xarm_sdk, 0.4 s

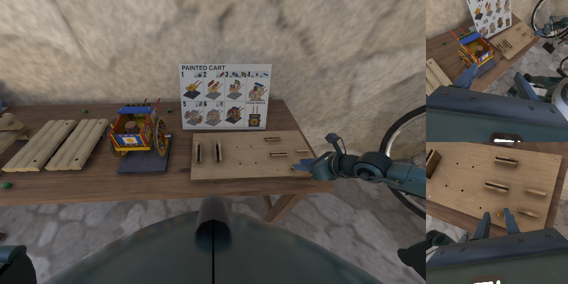R 441 -323 53, 55 34 -76, 54 -84 1, 30. L 323 384 373, 49 -59 -64, -77 -64 0, 80. Base. Head 0 48. Camera 108 0 546, 67 0 -74, 0 -100 0
right.set_servo_cartesian([441.4, -322.8, 53.1, 179.2, -40.3, 33.0])
right.set_gripper_position(232)
left.set_servo_cartesian([323.0, 384.1, 372.9, -179.8, -50.3, -50.4])
left.set_gripper_position(618)
base.move(0.0, 0.0, 0.0)
head.move(0.1, 47.9)

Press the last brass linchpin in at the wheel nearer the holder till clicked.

right.set_servo_cartesian([448.4, -319.6, 33.5, 179.0, -39.6, 33.1])
left.set_servo_cartesian([323.7, 384.1, 372.6, -180.0, -50.3, -50.5])
base.move(0.0, 0.1, 0.0)
